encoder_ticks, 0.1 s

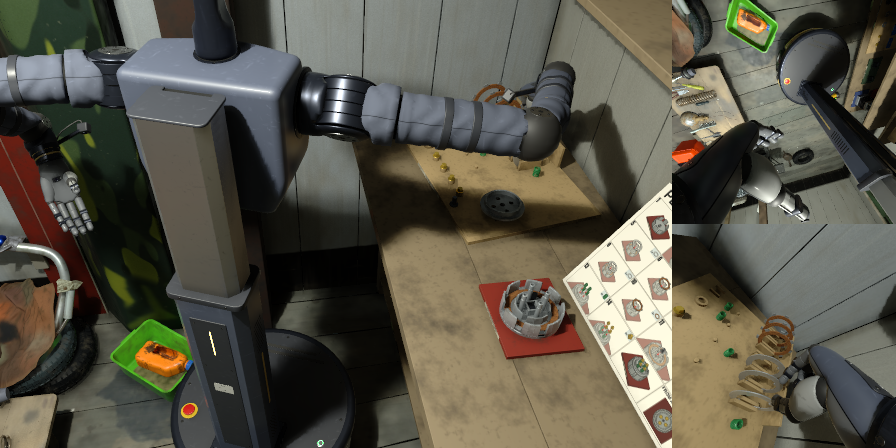R joints 45 83 -52 78 101 -40 -42, 542 -590 967, 16 -19 -97, 92 39 7, 8, tips 15 30 124, 16 63 126, 6 44 74, -10 40 67, -21 39 60. L joints 75 122 -126 118 106 -81 37, 11 376 912, -63 -77 -9, -1 -11 99, 96, tips 15 12 123, 21 -106 124, 4 -106 125, -13 -107 122, -28 -104 102. Torso joints 732. Base. Camera -802 -437 1798, 70 19 -69, 25 -97 -1
2554,2990,1451,2930,3199,1593,1572,8,15,30,124,16,63,126,6,44,74,-10,40,67,-21,39,60,2902,3439,613,3393,3249,1124,2468,96,15,12,123,21,-106,124,4,-106,125,-13,-107,122,-28,-104,102,732,0,0,2048

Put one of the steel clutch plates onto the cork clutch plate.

2547,2979,1452,2909,3217,1595,1549,8,15,30,124,15,64,126,6,43,73,-10,40,67,-21,40,59,2902,3439,614,3394,3249,1124,2470,96,15,12,123,21,-106,124,4,-106,125,-13,-107,122,-28,-104,102,732,0,0,2048
